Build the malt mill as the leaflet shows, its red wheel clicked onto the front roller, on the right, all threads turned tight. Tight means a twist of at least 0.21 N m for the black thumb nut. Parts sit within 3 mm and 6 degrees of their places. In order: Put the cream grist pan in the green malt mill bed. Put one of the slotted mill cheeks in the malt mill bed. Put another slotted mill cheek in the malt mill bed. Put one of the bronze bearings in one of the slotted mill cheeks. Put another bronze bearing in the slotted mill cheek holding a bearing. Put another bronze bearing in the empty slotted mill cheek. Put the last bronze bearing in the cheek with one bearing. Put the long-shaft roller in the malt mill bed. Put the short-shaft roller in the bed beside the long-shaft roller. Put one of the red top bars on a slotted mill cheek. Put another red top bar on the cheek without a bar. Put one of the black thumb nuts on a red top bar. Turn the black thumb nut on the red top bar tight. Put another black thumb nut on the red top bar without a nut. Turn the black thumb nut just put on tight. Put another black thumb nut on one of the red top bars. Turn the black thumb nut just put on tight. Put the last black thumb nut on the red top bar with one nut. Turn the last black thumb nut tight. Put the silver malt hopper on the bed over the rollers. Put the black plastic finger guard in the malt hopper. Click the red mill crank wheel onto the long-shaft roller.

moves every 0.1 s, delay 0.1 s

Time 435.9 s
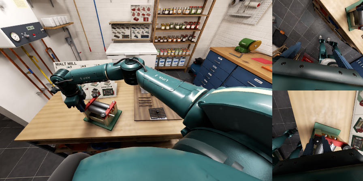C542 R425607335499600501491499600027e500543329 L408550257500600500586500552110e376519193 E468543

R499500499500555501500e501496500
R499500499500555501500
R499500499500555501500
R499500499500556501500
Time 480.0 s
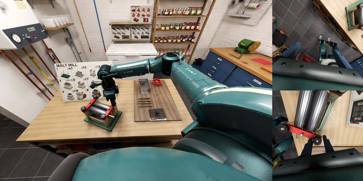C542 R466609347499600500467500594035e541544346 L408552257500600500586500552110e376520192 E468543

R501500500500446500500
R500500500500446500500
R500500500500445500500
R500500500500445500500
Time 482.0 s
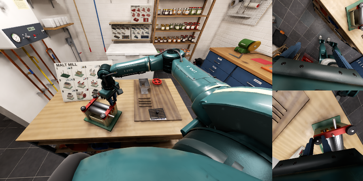C542 R466608347499600500449500414027e541541346 L408551257500600500586500552110e376520193 E468543

R500500501500555500500
R500500501500555500500
R500500501500555500500
R500500501500555500500
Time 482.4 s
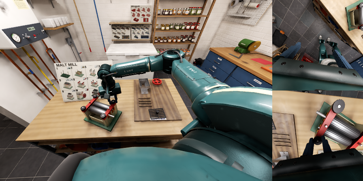C542 R466608347499600500403499476027e541542346 L408551257500600500586500552110e376520193 E468543

R500500501500555500500
R500500501500555500500
R500500501500555499500
R500500501500554499500
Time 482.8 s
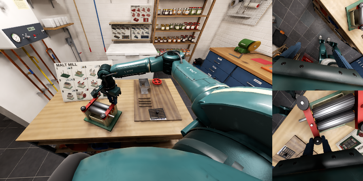C542 R466608347499600500416499555027e541543346 L408551257500600500586500552110e376520193 E468543

R500500501500555500500e499499500
R500501501500555500500
R500501501500555500500
R500501501500555500500
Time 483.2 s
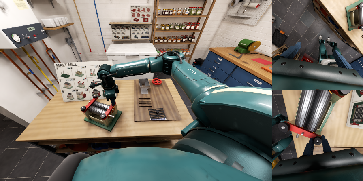C542 R466608347499600500483499598027e541543346 L408552257500600500586500552110e376520193 E468543

R500501501500555500500
R500501501500554500500
R500500501500555500500e500500500
R501500501500555500500
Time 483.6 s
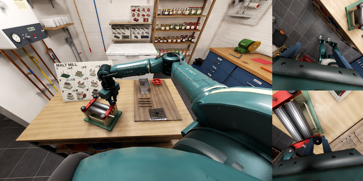C542 R466608347499600500560500580027e541544346 L408552257500600500586500552110e376520193 E468543

R501501501500555500500
R501501501500555500500
R501501501500555500500e500500500
R500501501500555500500
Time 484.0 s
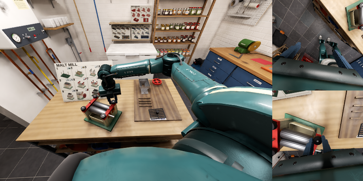C542 R466608347499600500599501511027e541545346 L408552257500600500586500552110e376520193 E468543

R500501500500555500500
R500501500500555500500
R501501500500553500500
R501501501500536500500
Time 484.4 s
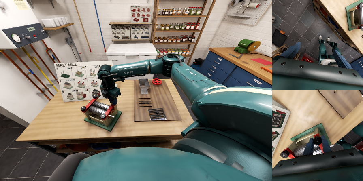C542 R466609347499600500576501435027e541546346 L408552257500600500586500552110e376520193 E468543

R500501501500515500500
hold
hold
R500500500500500500510
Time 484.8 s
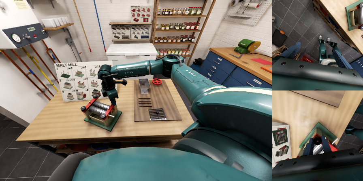C542 R466609347499600500550501414027e541546346 L408552257500600500586500552110e376520193 E468543

R500500501500500500508
R500500500500499500500
hold
R500500499500498500500
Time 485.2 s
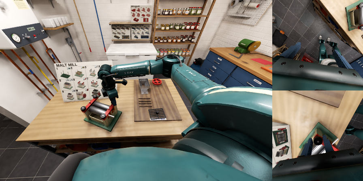C542 R466609347499600500550501414035e541546345 L408552257500600500586500552110e376520193 E468543

R500500500500482500500
R500500500500460500500
R500500500500448500500e499494501
R500500500500445500500
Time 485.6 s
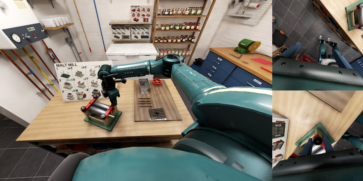C542 R466609347499600500573501432035e541546345 L408552257500600500586500552110e376520193 E468543

R500500500500445500500
R500500500500446500500
R500500500500445500500
R500500500500445500500
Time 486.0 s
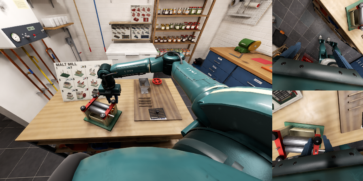C542 R466608347499600500600501507035e541543346 L408551257500600500586500552110e376519193 E468543

R499500500500445500500
R499500500500445500500
R500500500500446500500
R501500500500445500500e500496500
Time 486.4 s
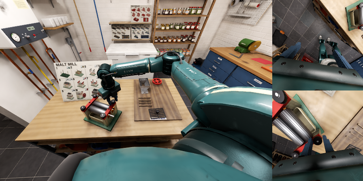C542 R466608347499600500563500578035e541543346 L408551257500600500586500552110e376519193 E468543

R500500500500445500500
R500500500500445500500
R500501500499445500500
R500500501499446500500
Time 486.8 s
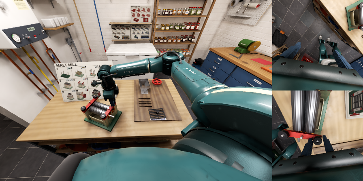C542 R466609347499600501486499599035e541543346 L408552257500600500586500552110e376520193 E468543

R500499500500446500500
R500499499500445500500
R500500500500445500500
R500500500500445500500
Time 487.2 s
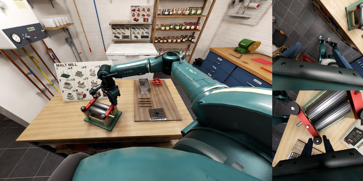C542 R466609347499600501418499558035e541543346 L408552257500600500586500552110e376520193 E468543

R500500500500445500500
R500500500499445500500
R500500500499445500500e500497500
R500500500500445500500
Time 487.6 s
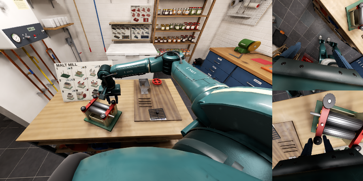C542 R466609347499600500402499480035e541543346 L408552257500600500586500552110e376520193 E468543

R500500500500445500500
R500501500500447500500
R500500500500464500500
R501500500500485500500
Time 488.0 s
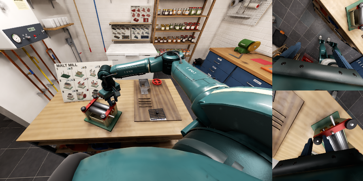C542 R466609347499600500447500415035e541543346 L408552257500600500586500552110e376520193 E468543

hold
R500500500500500500465
hold
hold
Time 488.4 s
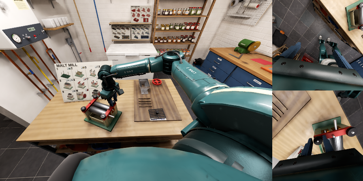C542 R466609347499600500459500409031e541543346 L408552257500600500586500552110e376520193 E468543

hold
R500500501500502500500
R500500501500519500500
R500500501500540500500
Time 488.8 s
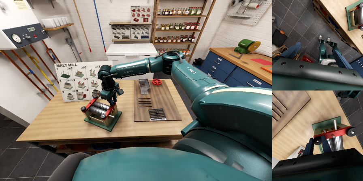C542 R466609347499600500458500409026e541543346 L408552257500600500586500552110e376520193 E468543

R500500501500552500500e500499500
R500500501500555500500
R500500501500555500500
R500500501500555500500
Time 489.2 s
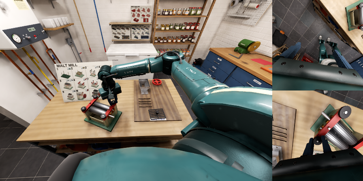C542 R466610347499600500410499457026e541543346 L408553257500600500586500552110e376520193 E468543

R500500501500555500500
R500500501500555500500e499499501
R500500501500555500500 Le501501500
R500500501500555499500
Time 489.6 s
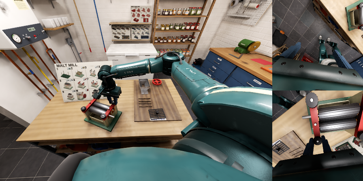C542 R466608347499600500407499536026e541542346 L408552257500600500586500552110e376520193 E468543

R500500501500555500500
R500500501500555500500
R501500501500555499500
R501500501500555500500
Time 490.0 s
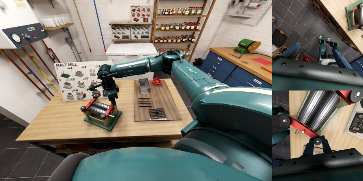C542 R466608347499600500463499593026e541542346 L408551257500600500586500552110e376519193 E468543

R501500501500555500500
R501500501500555499500
R501500501500555500500
R501500501500555500500
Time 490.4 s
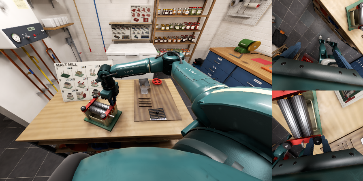C542 R466608347499600501542500591026e541543346 L408551257500600500586500552110e376519193 E468543

R501500501500555500500
R501500500500555500500
R501500500500555500500e500500500
R501500500500555500500
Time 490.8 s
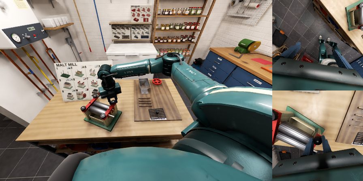C542 R466608347499600501595501531026e541545346 L408551257500600500586500552110e376519193 E468543

R501500500500555500500
R501500500500555500500
R500500500500554500500
R500500500500553500500e500500500
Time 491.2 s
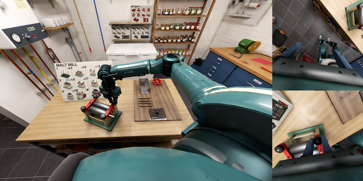C542 R466609347499600501587501451026e541545346 L408552257500600500586500552110e376519193 E468543

R500500500500537500500
R500500500500515500500
hold
hold
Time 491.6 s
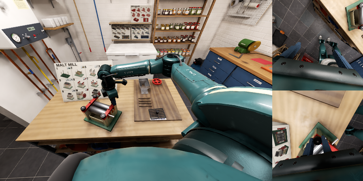C542 R466609347499600500551501414026e541545346 L408552257500600500586500552110e376519193 E468543

R500500500500500500510
R500500500500500500509
hold
hold
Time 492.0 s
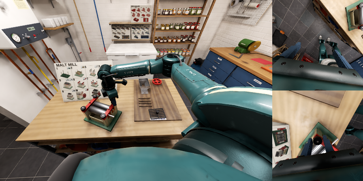C542 R466609347499600501551501414035e541545346 L408551257500600500586500552110e376519192 E468543

R500500500500491500500
R500500500500470500500
R500500500500453500500
R500500500500447500500
